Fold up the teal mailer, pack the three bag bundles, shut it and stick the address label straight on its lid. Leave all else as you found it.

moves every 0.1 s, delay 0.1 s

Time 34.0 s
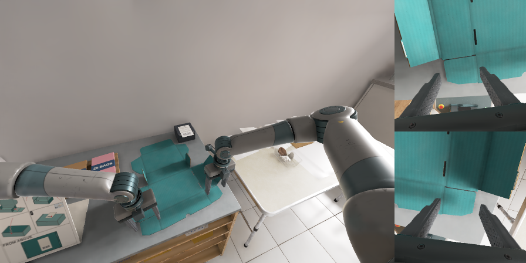C539 R522671354494600497589506546080e603569344 L450671317505600502589494546080e370572297

hold
R499500499
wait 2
R499511499 L500512500
R498522498 L501523500
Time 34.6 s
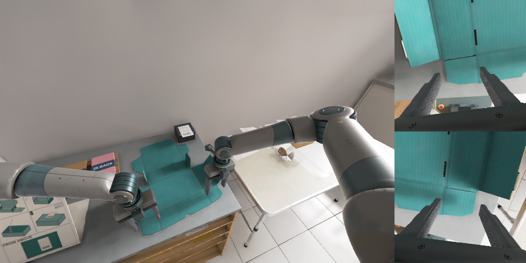C539 R522672354494600497589506546080e602569344 L450672317505600502589494546080e370572297

R498525498 L501526500
R497520498 L502520500
R496510498 L503510501
R494503496 L506504502
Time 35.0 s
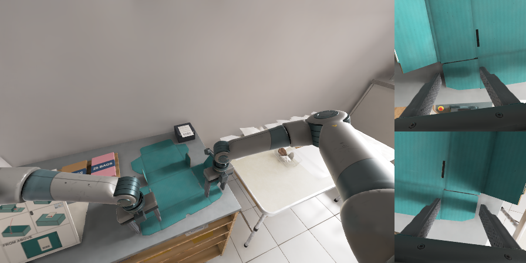C539 R521678354495600497589506546080e601574344 L450678317505600502589494546080e371577297

R494500496 L506500502e507500506
R494499496 L506499502e506498506
R496494497 L505495502
R496488497 L504489502
